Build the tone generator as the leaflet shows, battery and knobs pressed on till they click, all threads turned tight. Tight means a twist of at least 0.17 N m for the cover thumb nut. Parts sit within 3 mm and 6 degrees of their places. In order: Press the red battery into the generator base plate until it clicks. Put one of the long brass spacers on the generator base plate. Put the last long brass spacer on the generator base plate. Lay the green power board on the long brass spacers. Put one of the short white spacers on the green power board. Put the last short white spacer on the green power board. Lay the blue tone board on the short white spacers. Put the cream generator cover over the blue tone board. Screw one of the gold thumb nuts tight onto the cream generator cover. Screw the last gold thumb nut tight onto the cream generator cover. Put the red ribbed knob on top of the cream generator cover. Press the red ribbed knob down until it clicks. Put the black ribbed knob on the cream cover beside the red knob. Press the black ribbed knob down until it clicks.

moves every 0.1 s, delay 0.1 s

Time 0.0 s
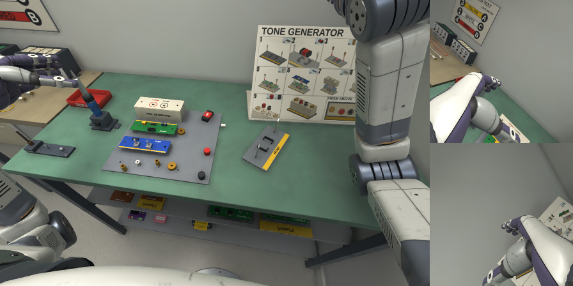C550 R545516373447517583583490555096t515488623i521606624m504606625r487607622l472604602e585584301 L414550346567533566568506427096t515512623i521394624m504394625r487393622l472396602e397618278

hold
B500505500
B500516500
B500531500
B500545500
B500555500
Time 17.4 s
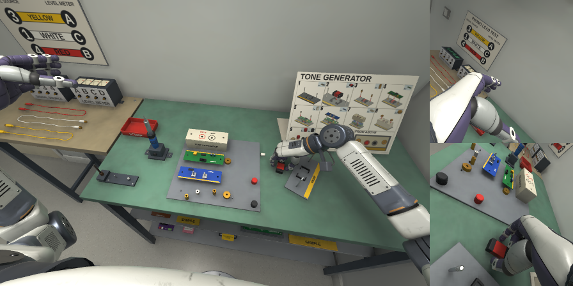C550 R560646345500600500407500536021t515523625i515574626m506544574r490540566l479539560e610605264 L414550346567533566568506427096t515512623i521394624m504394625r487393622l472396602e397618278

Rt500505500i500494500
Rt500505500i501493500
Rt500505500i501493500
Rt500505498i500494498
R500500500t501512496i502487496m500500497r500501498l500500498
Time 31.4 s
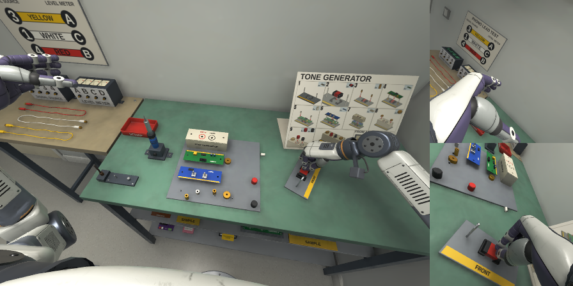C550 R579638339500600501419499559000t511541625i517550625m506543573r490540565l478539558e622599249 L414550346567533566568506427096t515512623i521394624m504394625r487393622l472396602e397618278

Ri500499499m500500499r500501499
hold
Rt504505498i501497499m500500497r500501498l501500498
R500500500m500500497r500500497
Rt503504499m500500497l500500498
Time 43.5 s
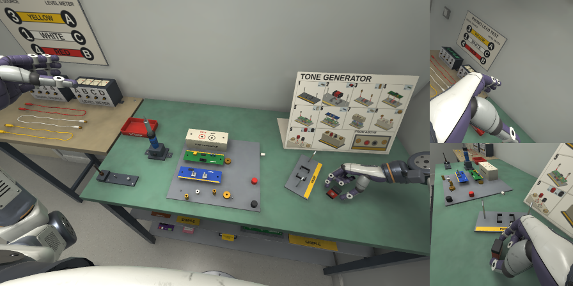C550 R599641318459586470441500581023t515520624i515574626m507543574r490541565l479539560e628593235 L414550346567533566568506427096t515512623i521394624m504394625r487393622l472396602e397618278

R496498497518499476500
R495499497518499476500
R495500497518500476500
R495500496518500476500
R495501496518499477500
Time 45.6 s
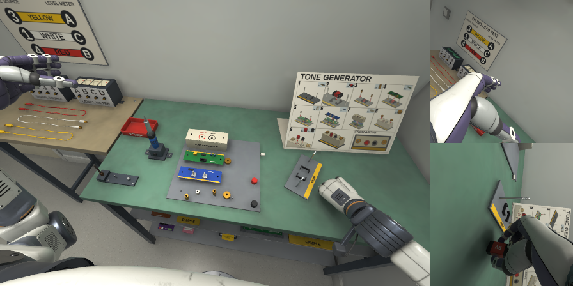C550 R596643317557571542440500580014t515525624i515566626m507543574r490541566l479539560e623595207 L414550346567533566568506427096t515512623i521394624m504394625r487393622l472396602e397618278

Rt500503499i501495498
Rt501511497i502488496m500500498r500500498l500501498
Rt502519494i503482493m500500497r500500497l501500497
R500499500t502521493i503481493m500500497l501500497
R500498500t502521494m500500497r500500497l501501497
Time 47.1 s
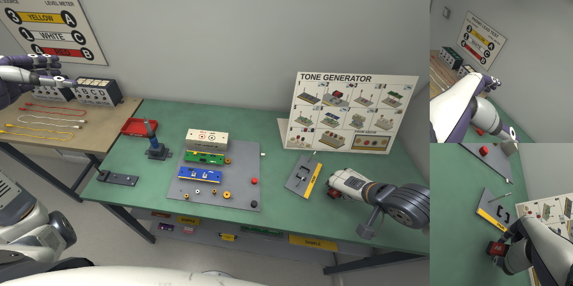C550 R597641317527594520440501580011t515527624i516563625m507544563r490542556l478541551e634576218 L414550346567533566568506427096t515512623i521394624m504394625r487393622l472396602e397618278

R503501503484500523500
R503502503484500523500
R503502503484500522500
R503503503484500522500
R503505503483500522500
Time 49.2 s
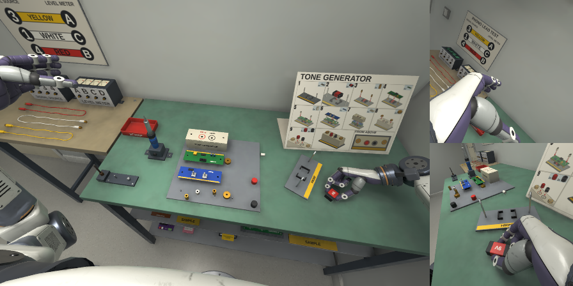C550 R598646319444571458440500580011t515527624i515563625m507544563r490542556l478541551e623598244 L414550346567533566568506427096t515512623i521394624m504394625r487393622l472396602e397618278

Rt502515496i502485495r500501500
R500500500t501505499i501495499
Rt500499500i500501500r500499500
Rt500497500i500503500r500499500
Rt500495500i500505500
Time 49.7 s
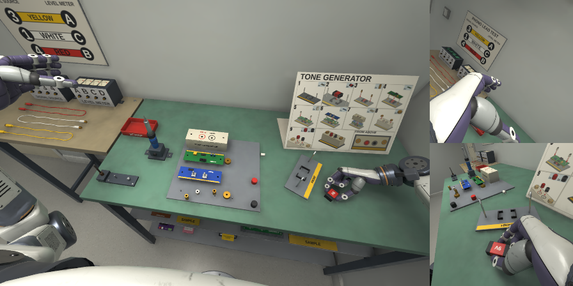C550 R598646319444571458440500580014t515526624i515564626m507544563r490542556l478541551e623598244 L414550346567533566568506427096t515512623i521394624m504394625r487393622l472396602e397618278

Rt500493500i500509500m500499505r500500503l500499501
Rt500497500i500506500m499500506r500499504l501498505
Rm499500506r500499507l500499504
Rt500501500m500500506
R500499499503500496500m500500502r500500504l500500502
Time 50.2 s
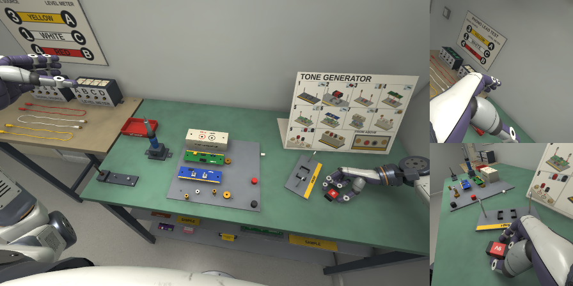C550 R598646319444571458440500580023t515521624i515572626m506544570r490540562l478540555e623598244 L414550346567533566568506427096t515512623i521394624m504394625r487393622l472396602e397618278

R499497499507500491500m500500502
R498496498512499485500m500500502r500500502
R498495497515500481500l500500502
R497496497516500479500m500500502
R497497497516500479500
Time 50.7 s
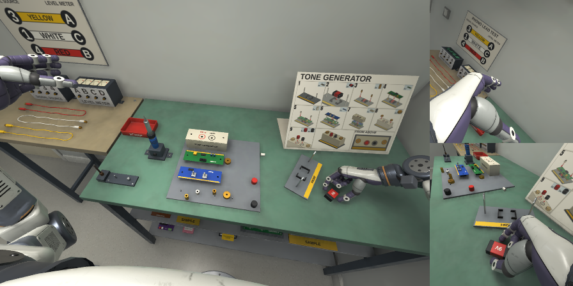C550 R599645318463588472440500580022t515521624i515572626m506544574r490540566l478539558e627594236 L414550346567533566568506427096t515512623i521394624m504394625r487393622l472396602e397618278

R497499497516500479500l501500501
R497500497516500479500
R497500498514499483500
R497500498510499488500
R499501499505500494500
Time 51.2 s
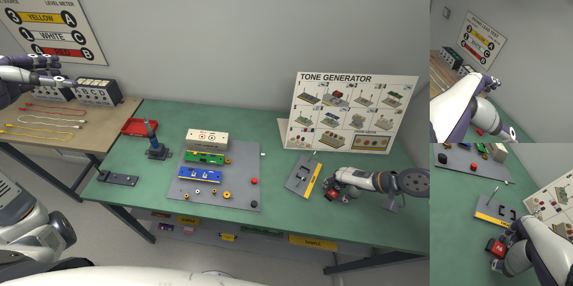C550 R598645318496600497439500579022t515521624i515572626m506544574r490540566l479539559e633583224 L414550346567533566568506427096t515512623i521394624m504394625r487393622l472396602e397618278

hold
hold
R500500500500500500500
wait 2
R500500500500501500500
R500500500500502500500
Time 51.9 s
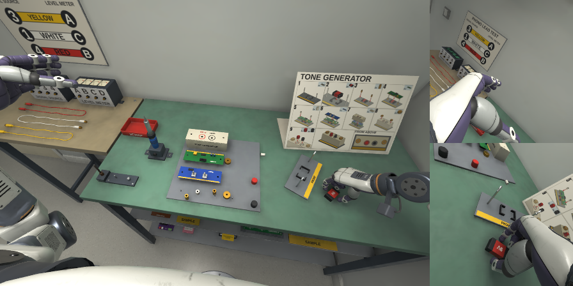C550 R598645318500600500440500580022t515521624i515572626m506544574r490540566l479539559e633581223 L414550346567533566568506427096t515512623i521394624m504394625r487393622l472396602e397618278

hold
hold
Rt500505500i500495500
hold
Ri500495500
Rt500504500i500495500
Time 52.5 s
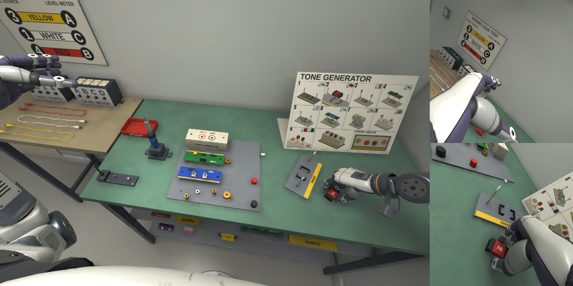C550 R598645318500600500441500581017t515525624i515569626m506544574r490540566l479539559e633581222 L414550346567533566568506427096t515512623i521394624m504394625r487393622l472396602e397618278

Ri500495500
Rt499504500i500494500
Rt500504499i500495498
Rt501511497i502488496m500500497r500500498l500500498
Rt502519494i503482493r500500497
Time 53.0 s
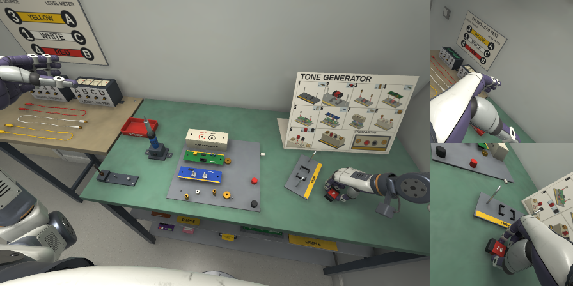C550 R598645318500600500441500581012t515527624i515564625m506544574r490540566l479539559e633581222 L414550346567533566568506427096t515512623i521394624m504394625r487393622l472396602e397618278

Rt502520494i503482494m500500497r500500497l501500497
R500499500t502520494i503481494m500500497r500500497
R500495500m500500497r500500497l501501498
R499490501m500500497r500500497l500500498
R495485505500499500500i502481493m500500497r500500497l500500498
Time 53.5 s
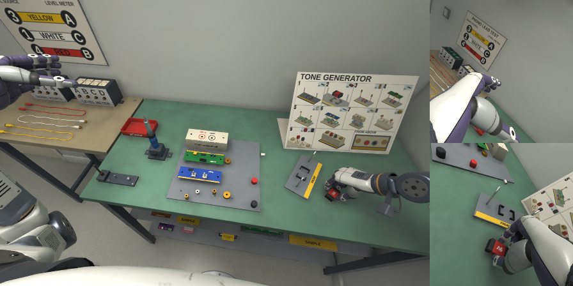C550 R598644318500600500441500581010t515528624i516563625m507544569r490540561l479540555e633580222 L414550346567533566568506427096t515512623i521394624m504394625r487393622l472396602e397618278

R490480511500497500500
R481476521500492500500m500500497r500501497l500501498
R473475530500486500500
R468478536500483500500m500500497l500501498
R467484537500484500500
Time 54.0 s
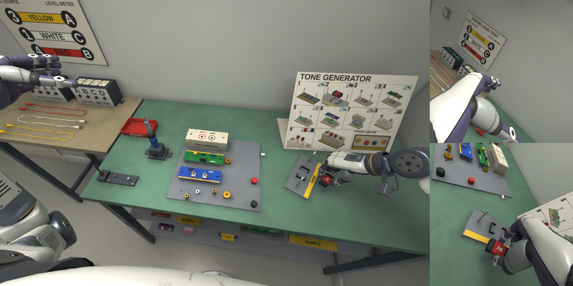C550 R589633328500600500430500571011t515528624i515563625m507544565r490541557l479541552e631587232 L414550346567533566568506427096t515512623i521394624m504394625r487393622l472396602e397618278

R473502529500488500500m500501498r499501499l500501499
R482519518500493500500
R492525508500497500500
R498521503r500501499
R500512500
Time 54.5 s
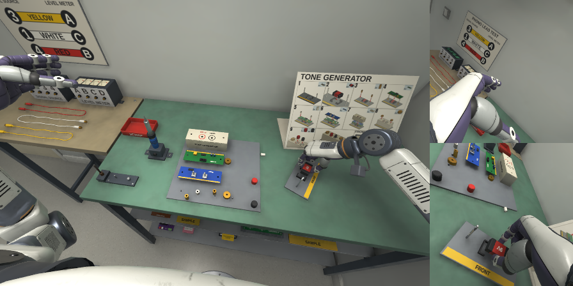C550 R579638339500600499420500560011t515528624i515563625m507545562r490542556l478542551e623597249 L414550346567533566568506427096t515512623i521394624m504394625r487393622l472396602e397618278

hold
hold
R500500500
hold
R500500500498500499500
R499500501495500497500
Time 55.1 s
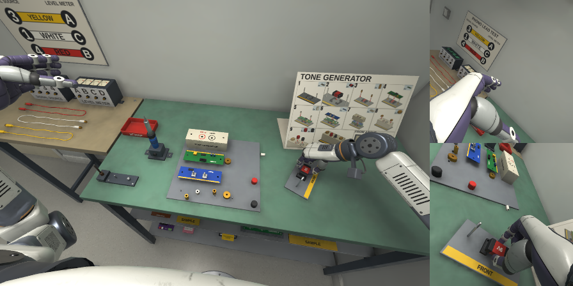C550 R579640339500600499420500560011t515528624i515563625m507545562r490543556l478542551e622599249 L414550346567533566568506427096t515512623i521394624m504394625r487393622l472396602e397618278

R498500502492500496500
R498500502491500497500
R498501501492500497500
R499503501495500497500
R500504501497500498500
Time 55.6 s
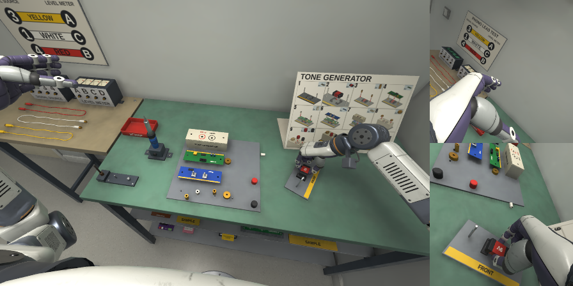C550 R579641339506599486420513559011t515528624i515563625m507545562r490543556l478542551e620598255 L414550346567533566568506427096t515512623i521394624m504394625r487393622l472396602e397618278

R501502503
R501501502501500498500
R500502500505499496500
R499502499506499495500
R498501500504500497500
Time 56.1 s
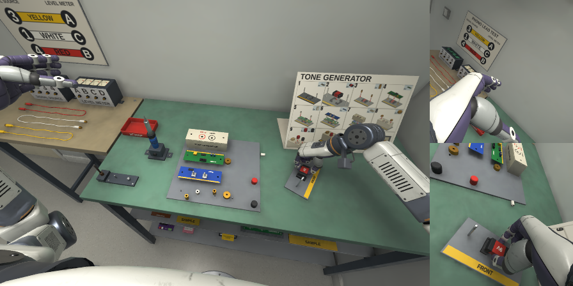C550 R579642339510599489420515559011t516528624i515563625m507545562r490543556l478542551e620598257 L414550346567533566568506427096t515512623i521394624m504394625r487393622l472396602e397618278

R499501500504500501500
R501502500506500507500
R502502499507500509500
R502503498506500508500
R501504499504500505500
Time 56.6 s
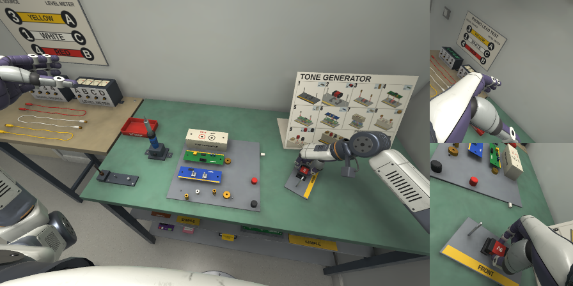C550 R579642339504600498420504560011t516527624i515563625m507545562r490543556l478542551e621599251 L414550346567533566568507427096t515512623i521394624m504394625r487393622l472396602e397618278

hold
R500504499
hold
R500504500
hold
hold
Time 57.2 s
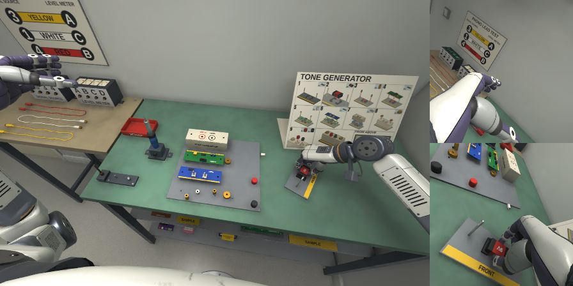C550 R579642339501600501420500560011t516528624i515563625m507545562r490543556l478542551e622599249 L414550346567533566568506427096t515512623i521394624m504394625r487393622l472396602e398618278

R500505500t503530488i505474489m500500501
R500506500t503536485i506469485
R500509500t503536484i506468484
R500512500
R500514500t503535485m500500499
R499515500
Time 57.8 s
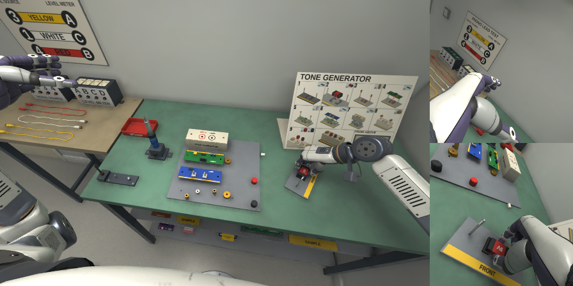C550 R579644339501600501420500560010t516529624i516563625m507545563r490543556l478542551e622600249 L414550346567533566568507427096t515512623i521394624m504394625r487393622l472396602e398618278

hold
hold
R500510500
R500506499
R500503500
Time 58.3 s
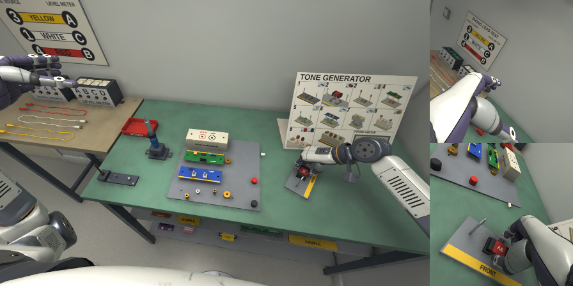C550 R580644340501600502420500560010t516528624i516562625m507545562r490543556l478542551e621600249 L414550346567533566568507427096t515512623i521394624m504394625r487393622l472396602e398618279

R500500500
R499500499
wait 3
Rt501519495i502482494
Rt501500500i500499500
Rt500498500i500502500
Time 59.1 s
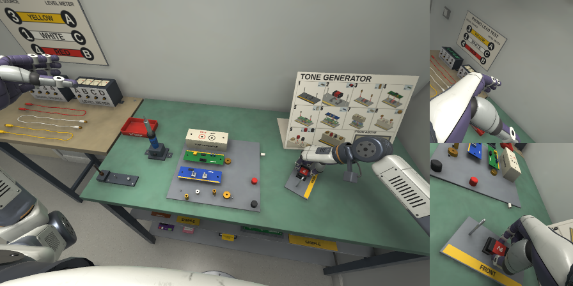C550 R579644339501600501420500560011t515528624i515563625m507545562r490543556l478542551e621600248 L414550346567533566568506427096t515512623i521394624m504394625r487393622l472396602e397618278

Rt501496500i501504500
Rt500494500i500507500m500499503r500499502l500499501
Ri500507500m500498507r500497503l501497503
Ri499506500m500499509r500498506l500499504
Rt500499500i500502500r500499504l500499503
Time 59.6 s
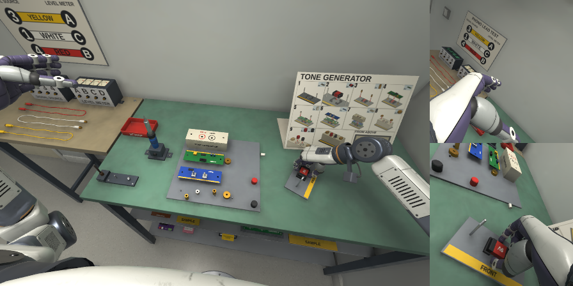C550 R579644339501600500420500560021t515521624i516571625m507543567r490540558l478540553e621600248 L414550346567533566568506427096t515512623i521394624m504394625r487393622l472396602e397618278

R501498501t500501500m499501504r500500503l500501504
R501496501t500501500m499500503r500500502l501499504
R499489500m500500502r500500502l501499504
R497479499i499500500r500500502
R490471498499500501500r500500502
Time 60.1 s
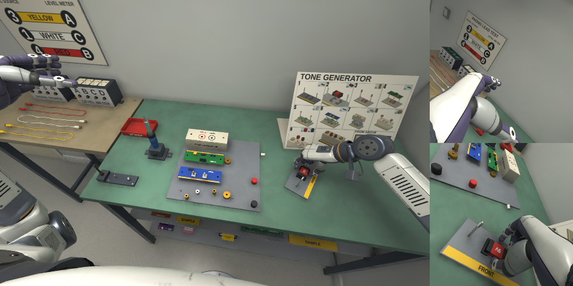C550 R579641339501600501420500560022t515521624i516573625m506543574r490540564l479539559e622599248 L414550346567533566568506427096t515512623i521394624m504394625r487393622l472396602e397618278

R480469496497501503500r500500502
R469474495494504505500
R463483494490506508500
R458491493488508511500
R452496492487509512500
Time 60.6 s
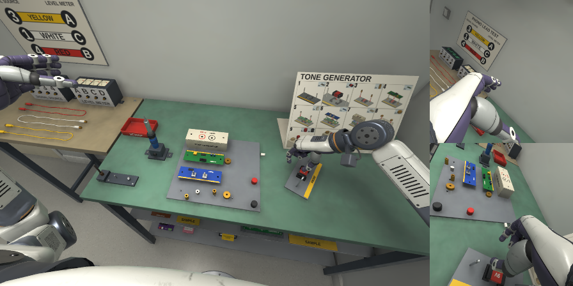C550 R565628336491599490424500565022t515521624i515573625m506543574r490540566l479539560e621598253 L414550346567533566568506427096t515512623i521394624m504394625r487393622l472396602e397618278

R448499491487508512500
R445502490487508512500
R445504490488508512500
R447506490489509513500
R448508489490509514500
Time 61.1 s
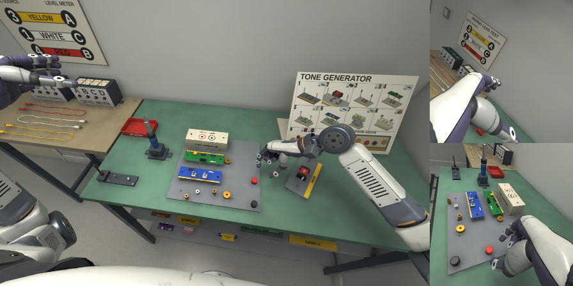C550 R537628330468590472434500575022t515521624i515573625m506543574r490540566l479539560e612606259 L414550346567533566568506427096t515512623i521394624m504394625r487393622l472396602e397618278

R447509489490508514500
R449509490491507513500
R454509491492507511500
R463508492493506509500
R474506494495505507500
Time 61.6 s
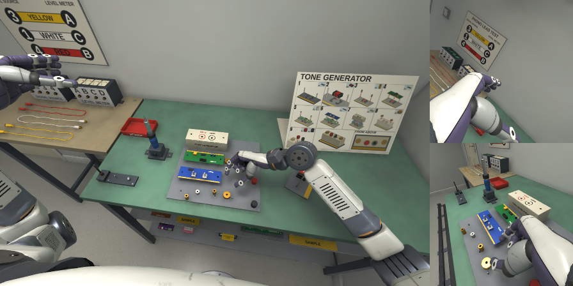C550 R510632325445575464445500584022t515521624i515573625m506543574r490540566l479539560e599618259 L414550346567533566568506427096t515512623i521394624m504394625r487393622l472396602e397618278

R485504497497503505500
R493501499
R499500500
hold
hold
R498504498t500505500i500495500
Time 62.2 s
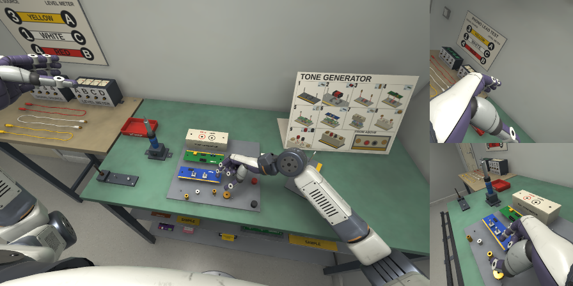C550 R504633324439570463448500586022t515521624i515573625m506543574r490540566l479539560e594621257 L414550346567533566568506427096t515512623i521394624m504394625r487393622l472396602e397618278

R495509496
R492514494i500495500
R490517494t500504499i501495499
R489516494t501515496i502485496m500500498r500501498l500501498
R490515494t500504499i500495499m499500500r500501500l500500499
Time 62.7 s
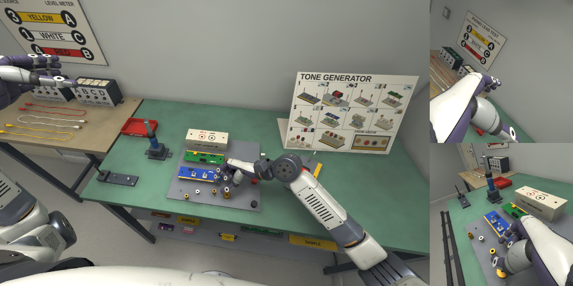C550 R501638322439570463448500586013t515527624i515567625m507543574r490540566l479539560e592623255 L414550346567533566568506427096t515512623i521394624m504394625r487393622l472396602e397618278

R493511495t501511497i501489497m500500498r500501498l500500498
R496507497t499492502i499508502m500500502r500500501l500500501
R498503499
Rt499491502i499510502
R499500500t500497501i499503501r500500501
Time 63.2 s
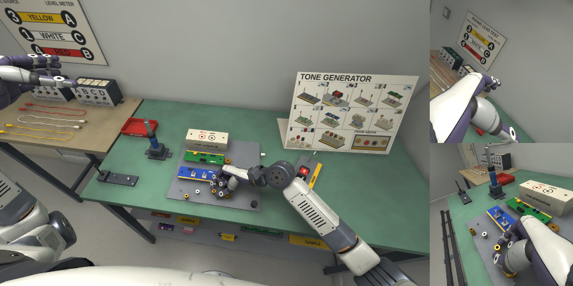C550 R498643320439570463448500586008t515530623i516563625m506543574r490540565l478539559e590625253 L414550346567533566568506427096t515512623i521394624m504394625r487393622l472396602e397618278

hold
hold
hold
Rt500506500i501494500
hold
Rt500506500i501494500
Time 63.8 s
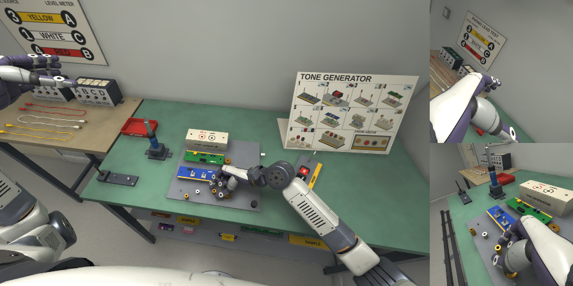C550 R498643320439570463448500586008t515530625i515564626m506543575r490540566l478539559e590625253 L414550346567533566568506427096t515512623i521394624m504394625r487393622l472396602e397618278

Rt500505500i500494500
Rt500504500i500494500
Rt500501500i500496500
Rt500505498i501495498m500500499r500500499
Rt501510496i502491496m500500497r500500497l501500498
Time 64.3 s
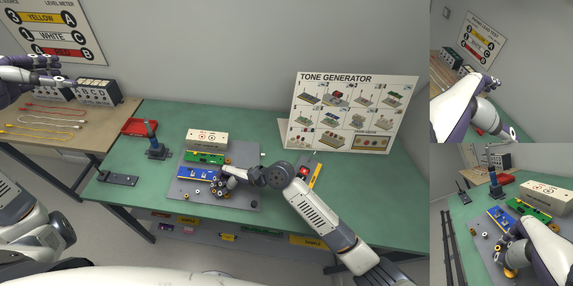C550 R498643320439570463448500586002t515534625i516558626m506543575r490540566l478539559e590625253 L414550346567533566568506427096t515512623i521394624m504394625r487393622l472396602e397618278

Rt501513496i502489496
Rt502511497i502489496m500500497r500500497l501501497
R500498500m500500497r500500497
R500494500m500500497r500500497l500500498
R501486500m500500497r500500497l500500498
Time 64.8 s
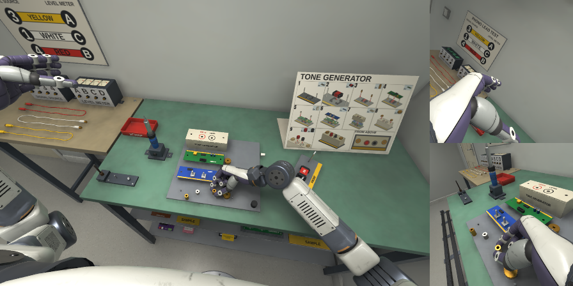C550 R498643320439570463448500586000t515536624i517557626m506544570r490540562l479540556e590625253 L414550346567533566568506427096t515512623i521394624m504394625r487393622l472396602e397618278

R503477500
R509470501500501500500m500500497r500501497l500501498
R520468502500503500500
R530471501500507500500m500500497r500501498l500501498
R535478501500513500500
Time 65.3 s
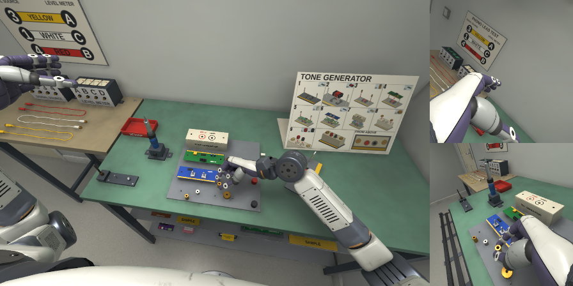C550 R503630320438571466451500587000t515536624i517557626m506544566r490541558l478541553e594622255 L414550346567533566568506427096t515512623i521394624m504394625r487393622l472396602e398618278

R540486501500517500500m500501498r499501498l500501498
R547490501500519500500
R553493502500519500500
R555495502500519500500
R556498502500519500500
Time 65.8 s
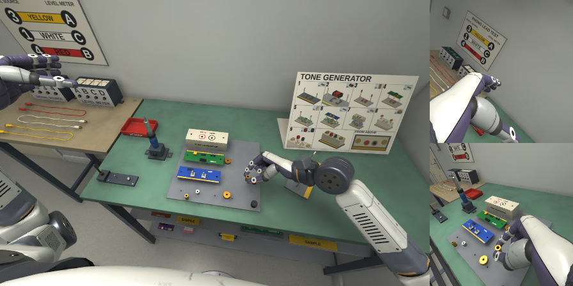C550 R527623322431571487481500598000t515536624i517557626m506545564r490542556l478542551e608616241 L414550346567533566568506427096t515512623i521394624m504394625r487393622l472396602e397618278

R555499502500519500500
R555500502500519500500
R555501502500519500500
R551503502500518500500
R545503502500516500500t503511497i501489496m500500499r500501500
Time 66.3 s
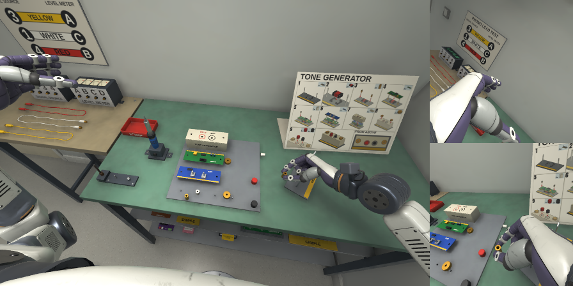C550 R556623324430571511515500599000t515536624i517557626m506545564r490542556l478542551e619606221 L414550346567533566568506427096t515512623i521394624m504394625r487393622l472396602e397618278

R537503502499513500500
R528502502499510500500
R517502501500506500500
R507501500
hold
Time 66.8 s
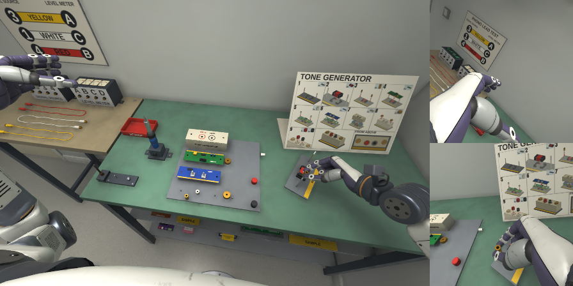C550 R571624325433570523533500595000t516536624i516557625m507545563r490543556l478542551e620602212 L414550346567533566568506427096t515512623i521394624m504394625r487393622l472396602e397618278

hold
R499502500
R500504500500500499500
R500506500
R500506500
R500507500
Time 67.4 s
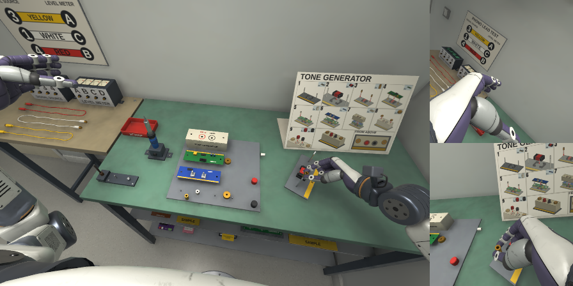C550 R571625325434571523533500595000t516536624i516557625m507545563r490543556l478542551e620602212 L414550346567533566568506427096t515512623i521394624m504394625r487393622l472396602e397618278

R500506500
R500504500
hold
hold
hold
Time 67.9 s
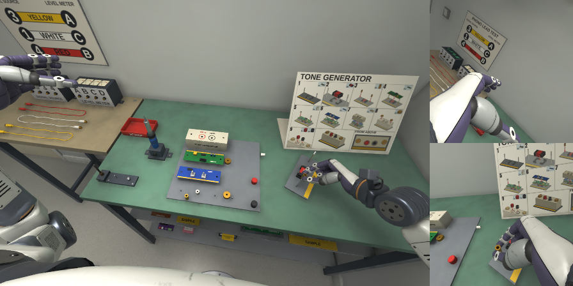C550 R571628325434571523533500595000t516536624i516557625m507545563r490543556l478542551e619603211 L414550346567533566568506427096t515512623i521394624m504394625r487393622l472396602e397618278

R500504500
R500509500
R500515500
R500519500
R500521500
R500521500
